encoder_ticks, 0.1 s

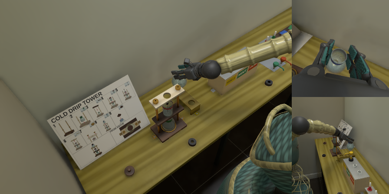R joints 131 37 52 121 52 39 85, 780 -27 985, 74 35 -58, 42 -91 0, 44. Torso joints 481. Camera -29 366 1885, 62 -14 -77, -35 -93 -10
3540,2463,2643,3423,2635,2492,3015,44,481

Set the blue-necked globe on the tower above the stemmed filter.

3593,2445,2650,3421,2719,2478,2975,38,481
